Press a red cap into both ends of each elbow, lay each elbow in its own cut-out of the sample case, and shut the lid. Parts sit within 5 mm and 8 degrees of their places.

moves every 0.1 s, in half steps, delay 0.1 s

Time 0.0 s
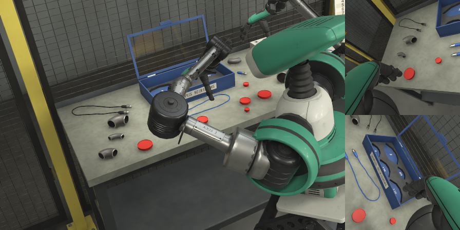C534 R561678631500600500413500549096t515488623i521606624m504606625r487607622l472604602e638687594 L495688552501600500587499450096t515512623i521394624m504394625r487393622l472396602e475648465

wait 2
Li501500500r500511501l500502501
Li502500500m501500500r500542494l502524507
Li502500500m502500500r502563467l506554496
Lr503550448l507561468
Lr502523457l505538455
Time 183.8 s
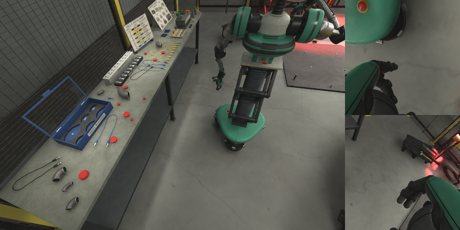C550 R743664628500600500499500600042t515518624i523575625m506575625r490540566l478539559e775658538 L595827631469564570468423555044t515481624i520377616m506467582r483378616l479461560e585700588

Li505497498r505502501
Li505497498r505500500
Lr505496498
Li500497498r503494497
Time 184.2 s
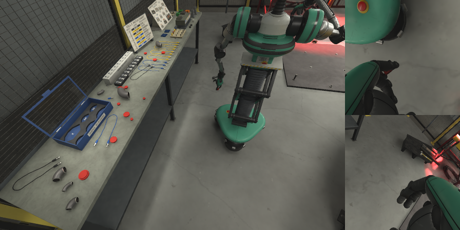C550 R743664628500600500499500600042t515518624i523575625m506575625r490540566l478539559e775658538 L595827631469564570468423555044t515481625i527376615m506467582r489381617l479461560e585700588

Li495497498r500493496
Li495497498r496494496
Li495497498r495496498
Li495499499r495501500
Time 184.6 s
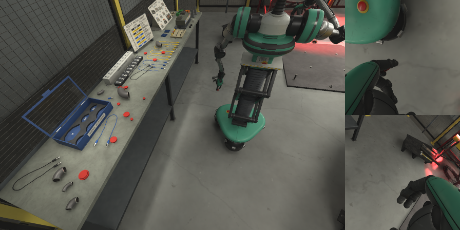C550 R743664628500600500499500600042t515518624i523575625m506575625r490540566l478539559e775658538 L595827631469564570468423555046t515480625i524372613m506467582r486373613l479461560e585699588

Li496500500r498506503
Lr501507504
Li501501501r505505503
Li503502502r505503502
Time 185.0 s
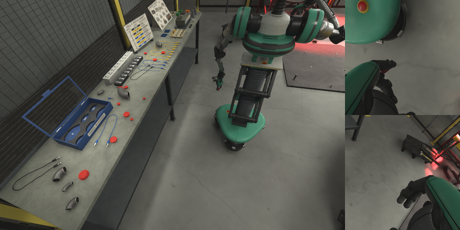C550 R743664628500600500499500600042t515518624i523575625m506575625r490540566l478539559e775658538 L595827631469564570468423555046t515480625i521372612m506467582r483379616l479461560e584699588

Li505503502r505501501
Li505504503r505499500
Li502505503r504496498
Li498505503r502494496
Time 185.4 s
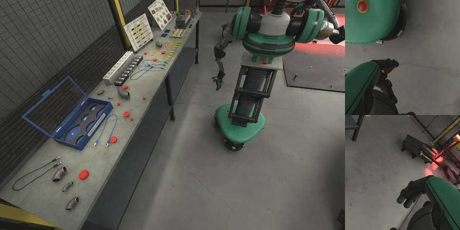C550 R743663628500600500499500600042t515518624i523575625m506575625r490540566l478539559e775658538 L595826631469564570468423555044t515480625i527376615m506467582r489380617l479461560e584699588

Li495504502r498496497
Li495500500r496498498
Li495497498r495500500
Li495496498r496503501e501506484
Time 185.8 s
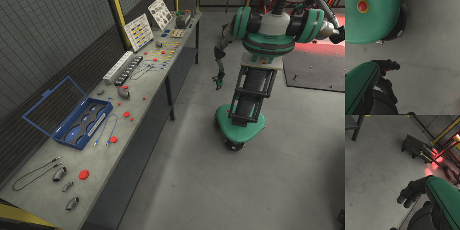C550 R743663628500600500499500600042t515518624i523575625m506575625r490540566l478539559e775658538 L595826631469564570468423555043t515481624i524380617m506467582r486375614l479461560e584699588

L500500498498500500500i496495497r498505503e503510472
L500500496i498496497r502505503e505510470
Li502497498r505502502e505510472
Li505497498r505502502e509510472
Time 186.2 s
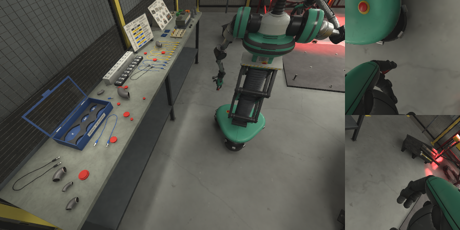C550 R743663628500600500499500600042t515518624i523575625m506575625r490540566l478539559e775658538 L595826631469564570467424556045t515481625i520375614m506467582r483379616l479461560e585701584

L502500498i505497498r505500500e511510472
Li505497498r505497498e513510473
Li502497498r504495496e515510473
Li498498498r501494496e519508475
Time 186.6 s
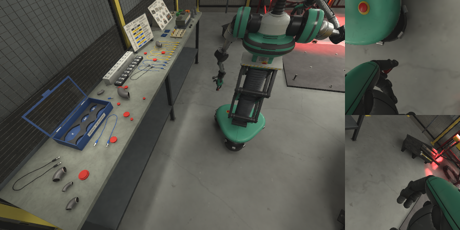C550 R743663628500600500499500600042t515518624i523575625m506575625r490540566l478539559e775658538 L595826631469564570468424556046t515480625i528373613m506467582r489378616l479461560e588703577

L502500498i495500500r498495497e521508477
Li495501501r495497499e523508477
L502500498r495501501e525508479
L496496498498498500500r496506504e515506479
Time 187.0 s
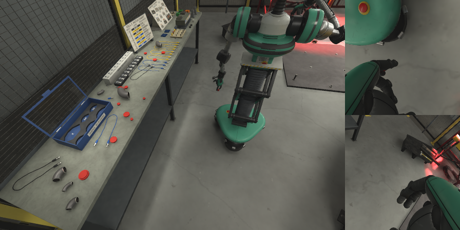C550 R743663628500600500499500600042t515518624i523575625m506575625r490540566l478539559e775658538 L595826631469564570468423555046t515480625i524373613m506467582r485373613l479461560e593705572

L480488493496496498500i498500500r499507504e485500477
L456476490496492496500r502504502e453492470
L427458481492486492500r503500499
L409444476488482491500r502498498
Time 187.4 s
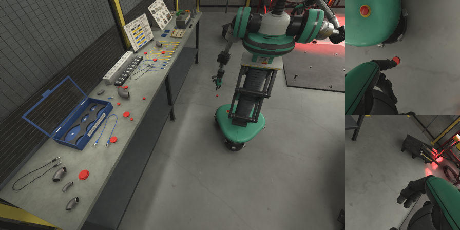C550 R743664628500600500499500600042t515518624i523575625m506575625r490540566l478539559e775658538 L591824630467566568465425556046t515480625i522373613m506467582r484379617l479461560e588705568

L399438474488480489500
L395438474488478489500r500498499
L393438475486478489500e423454475
L395438474486478489500
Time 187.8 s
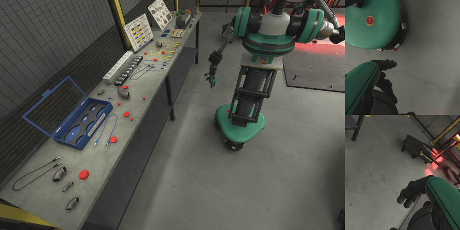C550 R743663628500600500499500600042t515518624i523575625m506575625r490540566l478539559e775658538 L567810623464576554449435557046t515480625i521373613m506467582r486377615l479461560e565694558

L393438475488478489500
L393438475488478491500
L395436472488480491500
L397434470488480491500e457452486
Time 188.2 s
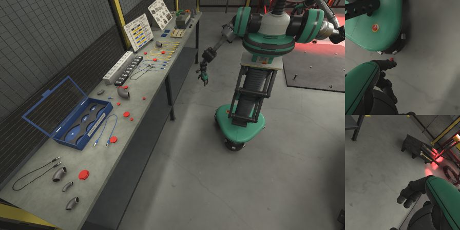C550 R743663628500600500499500600042t515518624i523575625m506575625r490540566l478539559e775658538 L547798618463583542438444555046t515480625i521373613m506467582r486376615l479461560e555686556

L400430466490480494500e465454479
L404426462492480498500e473458471
L410422458494482502500e476456463
L418420455496484504500e480452457
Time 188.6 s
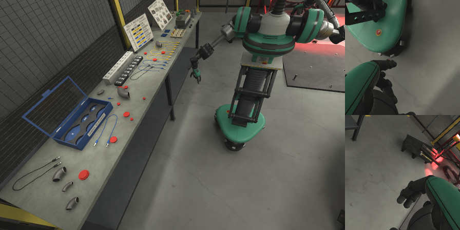C550 R743663628500600500499500600042t515518624i523575625m506575625r490540566l478539559e775658538 L524781610461587530427451548046t515480625i521373613m506467582r486376615l479461560e545673549

L424416451498484508500e492458446
L432412449501486512500e515480429
L439410443503488516500e541506418
L445408440505490520500e559520417
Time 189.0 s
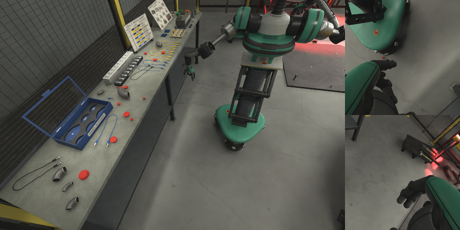C550 R743663629500600500499500600042t515518624i523575625m506575625r490540566l478539559e775658538 L510765601455586526426448542046t515480625i521373613m506467582r486376615l479461560e545668539

L451406438507490524500e571528425
L455406436509490526500e577534435
L457404434509492526500e566514441
L459404434507492526500e550488442
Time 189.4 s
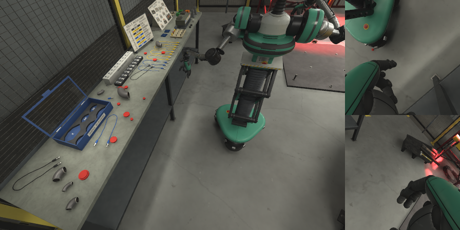C550 R743664628500600500499500600042t515518624i523575625m506575625r490540566l478539559e775658538 L498742587439574528433433533046t515480625i521373613m506467582r486376615l479461560e562673520

L459404436507492528500e542476446
L459406436509492528500e548496460
L455408436509492528500e549504470
L451414438509488530500e543516484
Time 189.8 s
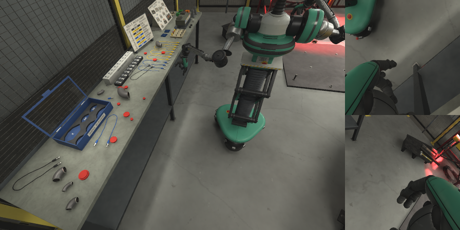C550 R743663628500600500499500600042t515518624i523575625m506575625r490540566l478539559e775658538 L490723575427562529445421527046t515480625i521373613m506467582r486376615l479461560e569671512

L441422438507484532500e530512493
L431434441505478534500e514506497
L422444445504472536500e498502502
L416456450502468538500e487510515
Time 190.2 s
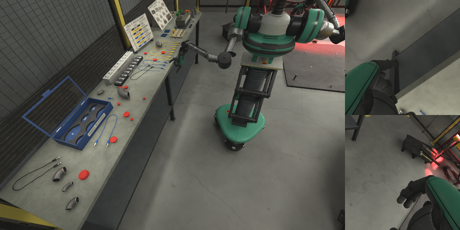C550 R743663628500600500499500600042t515518624i523575625m506575625r490540566l478539559e775658538 L477704562412542523461409517046t515480625i521373613m506467582r486376615l479461560e575672510

L408468454500466540500
L402480460500462540500
L400492466500460540500
L403500470498460538500
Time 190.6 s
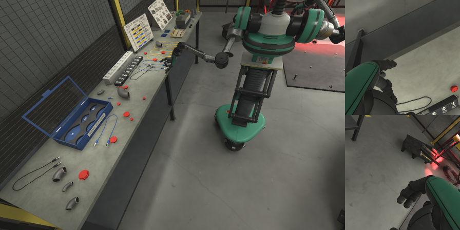C550 R743663628500600500499500600042t515518624i523575625m506575625r490540566l478539559e775658538 L454695551401512497488401509046t515480625i521373613m506467582r486376615l479461560e567675518

L409514474497462534500
L423528479499468528500e455522576
L447544486499478520500
L472552493499486512500
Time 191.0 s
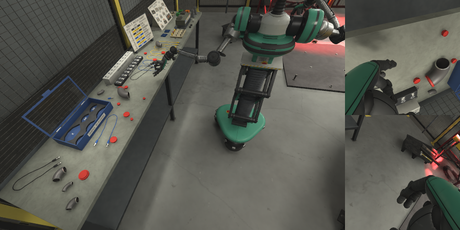C550 R743663628500600500499500600042t515518624i523575625m506575625r490540566l478539559e775658538 L435697544405489472509401509046t515480625i521373613m506467582r486376615l479461560e558679532

L490554496
L498548500500498502500
L500538500
L500524502
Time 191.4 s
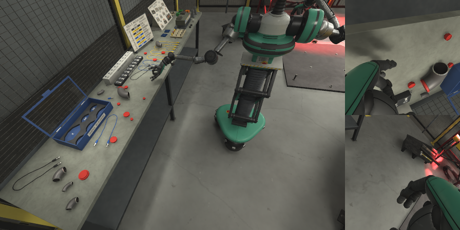C550 R743663628500600500499500600042t515518624i523575625m506575625r490540566l478539559e775658538 L433707543407485468512401511046t515480625i521373613m506467582r486376615l479461560e557681536

hold
hold
hold
L500486500
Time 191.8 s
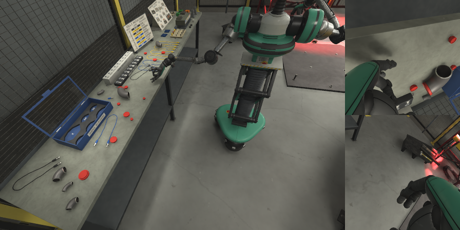C550 R743663628500600500499500600042t515518624i523575625m506575625r490540566l478539559e775658538 L433710544407485468512401510046t515480625i521373613m506467582r486376615l479461560e557681537

L502468500500502498500
L510444502502506496500
L524428503502512492500
L555436512501524482500
